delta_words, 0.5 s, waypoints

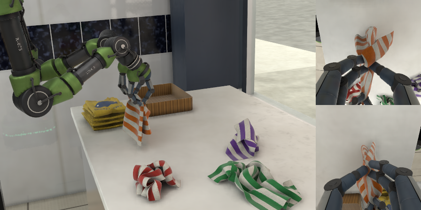R -86 446 1452, 1 99 12, -96 4 -28, 0, tips 0 -9 143, 12 9 143, -12 4 147. L -125 447 1568, 7 99 -9, 94 -4 35, 0, tips 0 8 144, 12 -10 143, -12 -5 147. Base. Camera 644, -2 30 95, 100 5 0

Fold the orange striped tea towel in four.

R near 2 tipaway 0t500519490i500494497m500481489 L left 1 away 1 tipaway 0t500496499i500496502m500508497 B500500500
